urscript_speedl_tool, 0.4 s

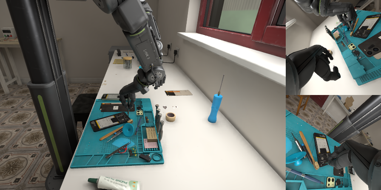R -57 349 581, -1 100 8, -95 -3 30, 1, tips 13 30 105, 19 40 105, 5 47 106, -8 35 52, -18 33 47. L 65 335 743, -6 100 0, -19 -1 98, 14, tips 14 -21 91, 14 -59 92, 5 -37 63, -8 -33 55, -18 -33 50. Base. Camera 1180, 1 45 89, 100 -2 0

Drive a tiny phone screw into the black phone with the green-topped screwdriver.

speedl(in_tool([-0.001, -0.003, 0.000, -0.04, 0.02, -0.60]), a=5) # right
rq_move(255) # right
set_thumb([0.000, 0.000, 0.000]) # right
set_index([0.000, 0.000, 0.000]) # right
set_middle([0.000, 0.000, 0.000]) # right
set_ring([0.000, 0.000, 0.000]) # right
set_little([0.000, 0.000, 0.000]) # right
speedl(in_tool([0.000, 0.000, 0.000, 0.00, 0.00, 0.00]), a=5) # left
rq_move(210) # left
set_thumb([0.000, 0.000, 0.000]) # left
set_index([0.000, 0.000, 0.000]) # left
set_middle([0.000, 0.000, 0.000]) # left
set_ring([0.000, 0.000, 0.000]) # left
set_little([0.000, 0.000, 0.000]) # left
set_base([0.000, 0.000, 0.000])
